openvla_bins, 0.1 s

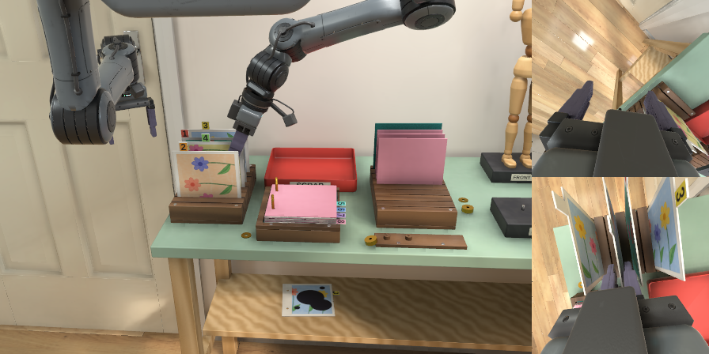R -73 -58 1222, -38 81 44, 11 -43 90, 16. L -333 -106 1316, 4 90 43, 92 -20 34, 94. Base. Camera 599, -4 -90 -43

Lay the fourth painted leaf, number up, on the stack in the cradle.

128 128 128 128 128 128 1 128 128 128 128 128 128 255 128 128 128
